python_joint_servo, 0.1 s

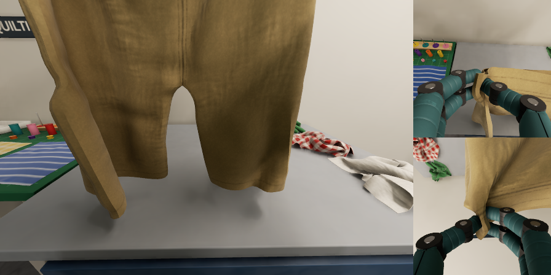R joints 142 67 -61 124 91 -103 -3, 426 -106 1262, 75 1 -66, 0 100 1, 0, tips 0 -7 142, 12 10 145, -12 10 145. L joints 144 85 -67 127 -86 95 -14, 431 190 1262, 75 0 -66, 1 -100 0, 0, tips 0 5 142, 12 -9 145, -12 -9 145. Torso joints 431. Base. Head 0 23. Camera 196 0 1002, 92 0 -39, 0 -100 0
right.servo_j([2.475, 1.170, -1.066, 2.156, 1.582, -1.790, -0.047])
right.gripper.move(0.000)
right.move_thumb(0.000, -0.007, 0.142)
right.move_index(0.012, 0.010, 0.145)
right.move_middle(-0.012, 0.010, 0.145)
left.servo_j([2.519, 1.478, -1.173, 2.222, -1.504, 1.661, -0.252])
left.gripper.move(0.000)
left.move_thumb(0.000, 0.005, 0.142)
left.move_index(0.012, -0.009, 0.145)
left.move_middle(-0.012, -0.009, 0.145)
torso.move(0.431)
base.move(0.000, 0.000, 0.000)
head.move(-0.002, 0.400)

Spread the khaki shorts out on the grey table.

right.servo_j([2.476, 1.170, -1.066, 2.156, 1.583, -1.791, -0.047])
right.move_thumb(0.000, 0.012, 0.131)
right.move_index(0.012, -0.006, 0.138)
right.move_middle(-0.012, -0.008, 0.137)
left.servo_j([2.520, 1.478, -1.173, 2.222, -1.502, 1.663, -0.251])
left.move_thumb(0.000, -0.013, 0.132)
left.move_index(0.012, 0.008, 0.137)
left.move_middle(-0.012, 0.008, 0.137)
